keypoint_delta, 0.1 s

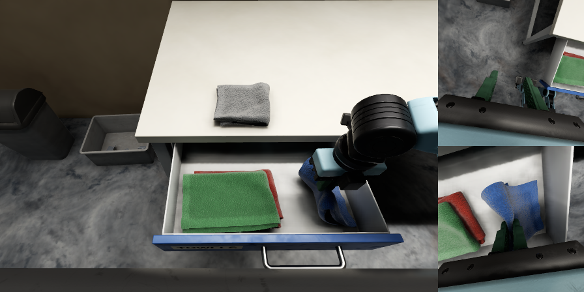R 244 441 190, 5 100 -1, 100 -5 0, 9. L -339 213 158, 0 99 17, 100 0 -1, 49. Base. Head 0 56. Camera 1202, 0 83 56, 100 0 0

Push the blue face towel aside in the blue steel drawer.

R510470501510500500501499500 L500500500 E500500
